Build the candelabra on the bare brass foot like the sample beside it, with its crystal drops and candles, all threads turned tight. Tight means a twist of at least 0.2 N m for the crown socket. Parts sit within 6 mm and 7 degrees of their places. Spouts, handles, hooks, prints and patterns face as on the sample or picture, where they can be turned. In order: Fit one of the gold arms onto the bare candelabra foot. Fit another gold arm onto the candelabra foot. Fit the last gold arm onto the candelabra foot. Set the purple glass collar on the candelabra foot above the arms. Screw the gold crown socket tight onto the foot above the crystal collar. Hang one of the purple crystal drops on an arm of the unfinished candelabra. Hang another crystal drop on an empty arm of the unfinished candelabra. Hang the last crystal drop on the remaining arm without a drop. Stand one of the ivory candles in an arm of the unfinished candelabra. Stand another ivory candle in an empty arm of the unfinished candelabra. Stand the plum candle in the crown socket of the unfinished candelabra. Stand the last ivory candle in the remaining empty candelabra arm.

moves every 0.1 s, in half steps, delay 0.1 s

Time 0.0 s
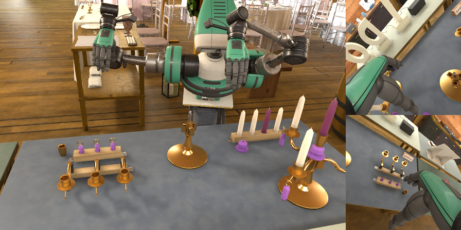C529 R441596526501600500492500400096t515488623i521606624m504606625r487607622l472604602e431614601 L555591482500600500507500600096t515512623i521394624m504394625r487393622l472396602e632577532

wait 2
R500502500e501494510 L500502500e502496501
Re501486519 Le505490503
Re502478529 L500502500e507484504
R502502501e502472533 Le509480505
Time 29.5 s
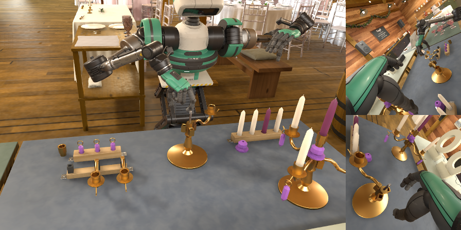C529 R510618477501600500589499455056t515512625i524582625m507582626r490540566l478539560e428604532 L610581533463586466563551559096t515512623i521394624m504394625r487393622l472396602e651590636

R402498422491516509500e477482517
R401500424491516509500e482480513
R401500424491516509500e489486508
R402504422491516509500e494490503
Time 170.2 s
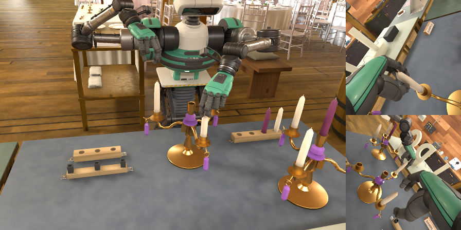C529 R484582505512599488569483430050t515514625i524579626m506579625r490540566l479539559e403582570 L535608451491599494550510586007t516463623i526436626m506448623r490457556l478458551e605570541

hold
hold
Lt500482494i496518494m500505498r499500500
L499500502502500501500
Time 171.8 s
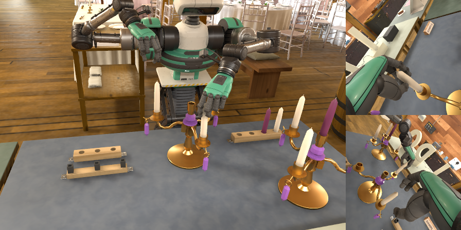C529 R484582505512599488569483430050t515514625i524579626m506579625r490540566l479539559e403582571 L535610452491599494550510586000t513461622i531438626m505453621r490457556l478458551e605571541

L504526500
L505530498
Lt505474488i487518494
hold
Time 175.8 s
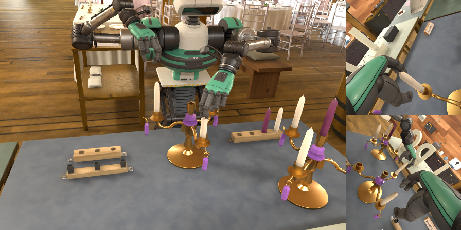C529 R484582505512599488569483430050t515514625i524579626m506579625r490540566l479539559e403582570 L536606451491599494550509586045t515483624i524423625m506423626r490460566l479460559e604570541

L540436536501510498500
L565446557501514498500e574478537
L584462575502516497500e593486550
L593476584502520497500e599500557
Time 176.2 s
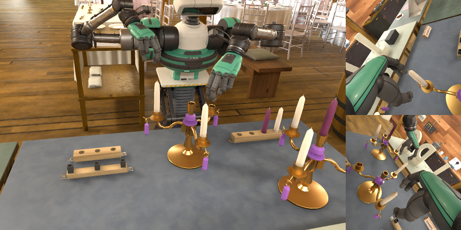C529 R483582505512598488569483430050t515514625i524579626m506579625r490540566l479539559e403582571 L543593458492600495555509583045t515483624i524423625m506423626r490460566l478461559e612565545

L595488585504522497500e594512562
L595490585504520497500
L594494587505520496500
L595498588505522496500
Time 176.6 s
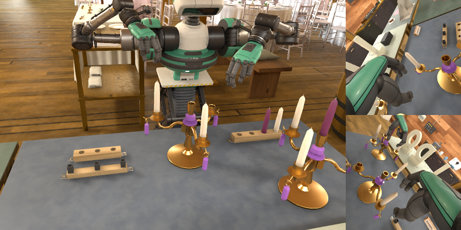C529 R484582505512598488569483430050t515514625i524579626m506579625r490540566l479539559e403582570 L563589476494600496566507575045t515483624i524423625m506423626r490460566l478461559e632566559

L596500586504522497500e563520576
L595504585504520497500e558518585
L595510585503520495500
L589530582503520495500
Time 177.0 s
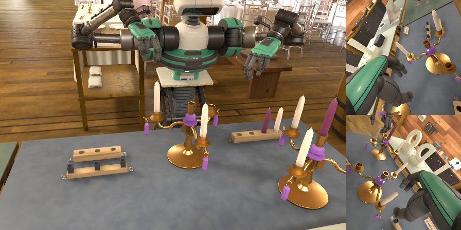C529 R484582505512599488569483430050t515514625i524579626m506579625r490540566l479539559e403582570 L583589494496600498577504564045t515483624i524423625m506423626r490460566l478461559e646571575

L582556575504518497500
L571578565504516497500
L563596556504514497500
L555604549502512497500
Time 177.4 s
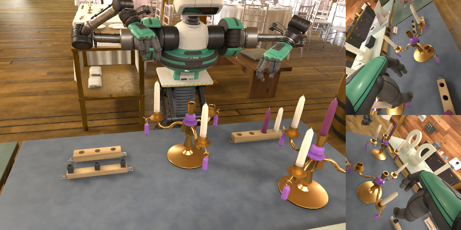C529 R484582505512599488569483430050t515514625i524579626m506579625r490540566l479539559e403582571 L600599510499600499584501554045t515483624i524423625m506423626r490460566l478461559e653578593

L551606549501512498500
L548598545501510498500
L542586540501508498500
L532570529501506498500
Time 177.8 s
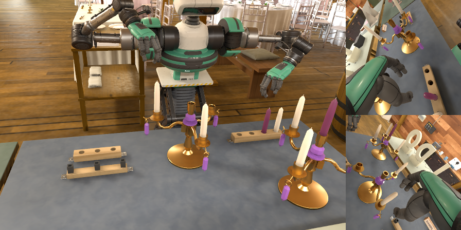C529 R484582505512599488569483430050t515514625i524579626m506579625r490540566l479539559e403582571 L611621520500600500589500546045t515483624i524423625m506423626r490460566l478461559e656584608

L516554516
L506534506
L500514500500502500500
hold
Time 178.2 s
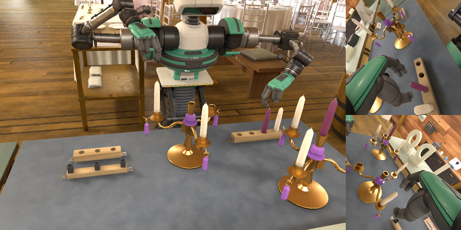C529 R484582505512599488569483430050t515514625i524579626m506579625r490540566l479539559e403582571 L616633524501600500590499544045t515483624i524423625m506423626r490460566l478461559e656585613

L500500500
hold
L498510499t500495500i500505500m500505500
L496528500
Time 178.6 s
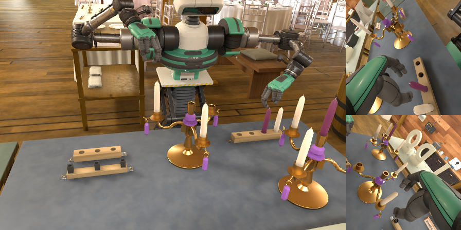C529 R484582505512599488569483430050t515514625i524579626m506579625r490540566l479539559e403582571 L616634524501600500590499543045t515483624i524423625m506423626r490460566l478461559e656585613

L496546500i500505500m500505500
L497556501t500496500i500505500m500505500
L497556501i500505500m500505500
L499550502t500497500i500505500m500506500
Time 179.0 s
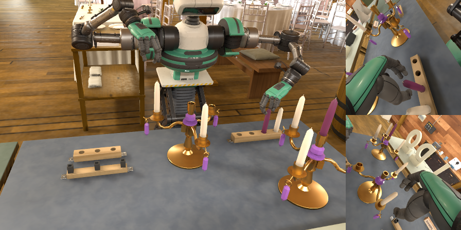C529 R484582505512599488569483430050t515514625i524579626m506579625r490540566l479539559e403582571 L615644524501600500590499543032t515477624i524430625m506430626r490460566l478461559e655586612

L499534502t500496500i500505500m500506500
L500514500i500505500m500506500
Lt500496500i500505500m500506500
Lt500496500i500505500m500506500
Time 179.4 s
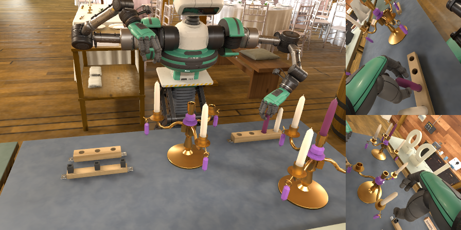C529 R484582505512599488569483430050t515514625i524579626m506579625r490540566l479539559e403582571 L615650524501600500590499543021t515474624i524437625m506438626r490460566l478461559e655588611

Lt500496500i500505500m500506500
Lt500501500i500506500m500501499
Lt500501500i500506500m500500499
Lt500497500i500501500m500502499
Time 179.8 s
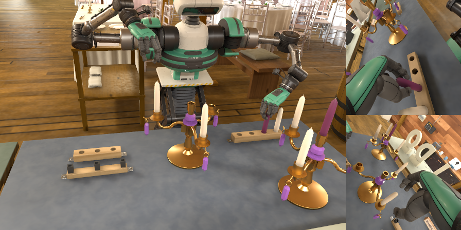C529 R484582505512599488569483430050t515514625i524579626m506579625r490540566l479539559e403582571 L615649524501600500590499543016t515473625i524442626m506442626r490460566l478461559e655588612

Lt501484496i498504497m500508497r500500499l501500499
Lt502475492i498508496m499512495r500500497l501500497
Lt502476492i498510496
L500490500i498511496r500500497l501500497
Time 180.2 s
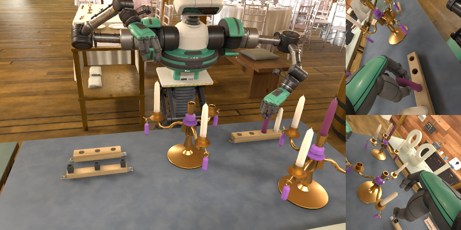C529 R484582505512599488569483430050t515514625i524579626m506579625r490540566l479539559e403582571 L615649524501600500590499543013t515470624i524443625m506443625r490460564l479461557e655588612

L500472500m499512495r500500497l501499498
L500452500t502477492m500512494l501499498
L497440501t502476492m500512494r500500497l500500498
L483432493500502500500t503473490i497513495m500514493l500500498
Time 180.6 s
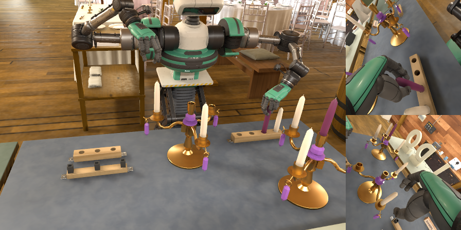C529 R484582505512599488569483430050t515514625i524579626m506579625r490540566l479539559e403582571 L615643524501600500590499543012t515470624i524443625m506443625r490460561l480460555e655587612

L461430483500506500500t503470488i497514494m499515492r500499497l500500498e502488471
L436430471500508500500t503469487m498516491l500499498
L414432461502512501500
L401436456501514503500m497517491r499499498l500499499
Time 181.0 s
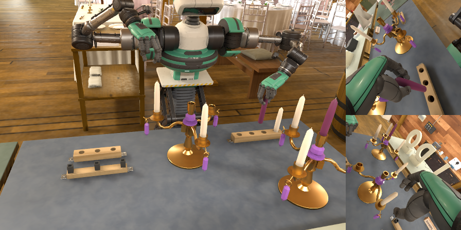C529 R484582505512599488569483430050t515514625i524579626m506579625r490540566l479539559e403582570 L605628520501600500592499539012t515470624i525444625m507443626r491459558l479460552e656585607

L399438455499514502500
L399438455498514503500e476478408
L399438455498514503500r500498499l500499499
L399436455499514502500
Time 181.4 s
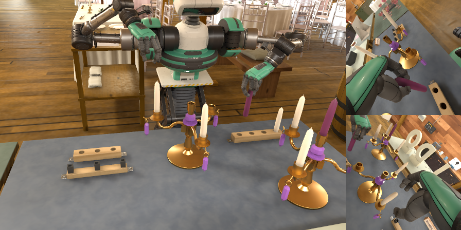C529 R484582505512599488569483430050t515514625i524579626m506579625r490540566l479539559e403582570 L584615510499600500596501529012t515470624i525444625m509442626r490459556l479459551e652582587

L399436455499514502500
L399438455499514502500t505470487m496518490e440468414
L401438456498514503500e431464418
L401438456498514503500e422466422
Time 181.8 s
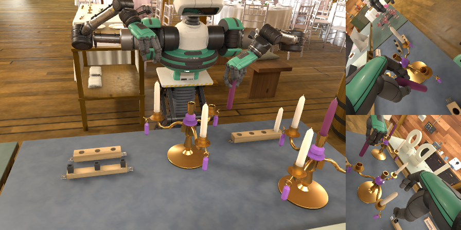C529 R484582505512599488569483430050t515514625i524579626m506579625r490540566l479539559e403582570 L562601500498600500598502519012t515470624i525444625m509443626r490457556l478458550e641576566

L400438458499512502500e413470426
L399436455499512502500e405468436
L399438455498514503500e394464440
L406442459498514503500e393464454
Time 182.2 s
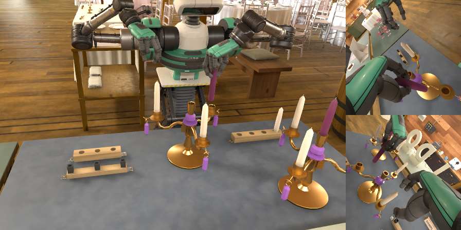C529 R484582505512599488569483430050t515514625i524579626m506579625r490540566l479539559e403582570 L541588491497600500600503509012t516470624i525444625m509443626r490457556l478458550e622569550

L417452465499512502500
L440474476497508501500
L470508488t505470488i496513495m496519489
L494524494499500502500
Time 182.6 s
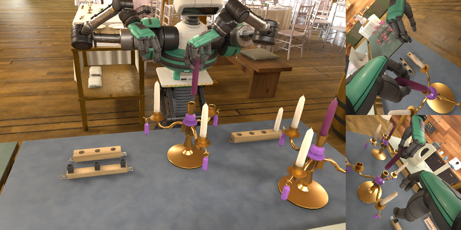C529 R483582505512599488569483430050t515514625i524579626m506579625r490540566l479539559e403582570 L525581484496600500600504501012t516470624i525444625m509443626r490457556l478458550e601563542

hold
Lt502470488i497515494m501513493
L499498502t500471488i496518492m502508496
hold
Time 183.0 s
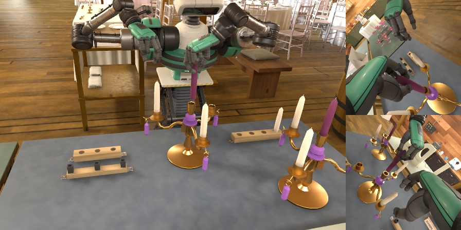C529 R484582505512599488569483430050t515514625i524579626m506579625r490540566l479539559e403582570 L525584484495600500600505501008t520468624i524441626m503449623r490457556l478458550e601565542

Lt498472489i496520492
hold
L500504500t496473489i497521491m501509494
L499508502
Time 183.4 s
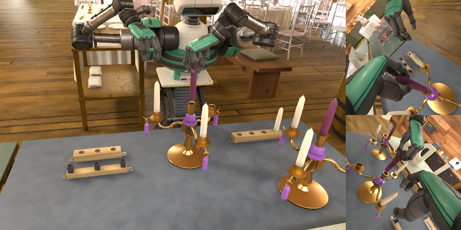C529 R484582505512599488569483430050t515514625i524579626m506579625r490540566l479539559e403582571 L525584484495600500600505501009t520467624i525440626m504448624r490457556l478458550e601565542

L497510501501500503500
L497510501i492517493m499513493
L500508500
L500506500
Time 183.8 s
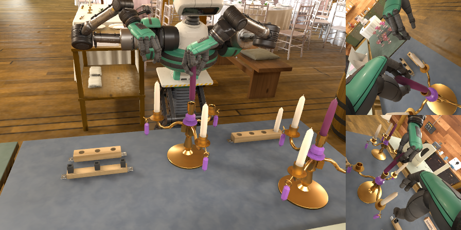C529 R484582505512599488569483430050t515514625i524579626m506579625r490540566l479539559e403582570 L524586484494600500600506501009t515467624i525442626m504445625r490457556l478458550e602566541

L500506500t502474489i496519492
L499510502
L501510503
L502512501
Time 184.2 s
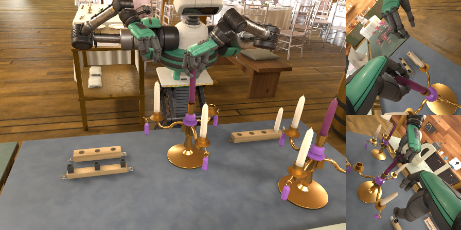C529 R484582505512599488569483430050t515514625i524579626m506579625r490540566l479539559e403582570 L524588484494600500600506501009t515467624i523441626m502447624r490457556l478458550e602567541

L500510500
L500512500
L499516502t500474489i497520491m503513493
L500522500
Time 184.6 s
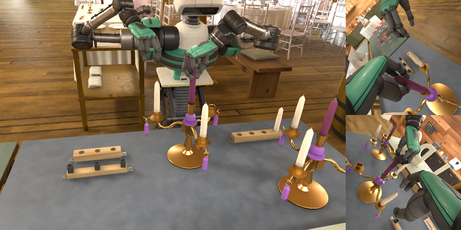C529 R484582505512598488569483430050t515514625i524579626m506579625r490540566l479539559e403582570 L524589484493600500600507501009t515467624i524441626m502447624r490457556l478458550e603568541

L500526500
L500530500t504471488i494514494m502511494
L498534499e506506501
L499500497501500498500e499500502
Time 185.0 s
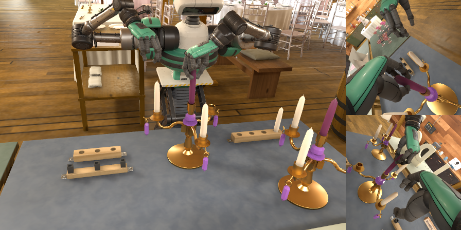C529 R484582505512598488569483430050t515514625i524579626m506579625r490540566l479539559e403582571 L524589484493600499600507502008t515467623i526442625m503446624r490457556l478458550e603568541

hold
hold
hold
hold
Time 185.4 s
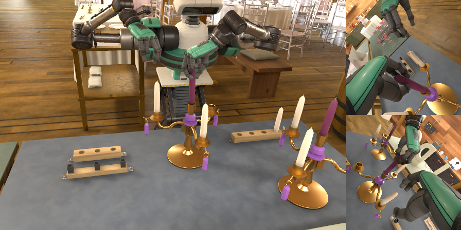C529 R484582505512599488569483430050t515514625i524579626m506579625r490540566l479539559e403582571 L524589484493600499600507502009t516466623i525440626m503445624r490457556l478458550e603568541

Lt502474489i495518493m502513493
L500500500501502498500
L499492502503502499500
L498484503503502499500
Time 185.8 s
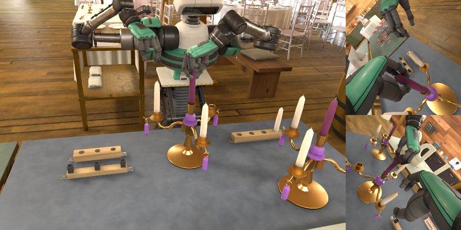C529 R484582505512599488569483430050t515514625i524579626m506579625r490540566l479539559e403582571 L524589484494600500600506501009t518466623i524439626m504445624r490457556l478458550e603568541

L498478503
L499480502t498475489i497521492
L502488501
hold
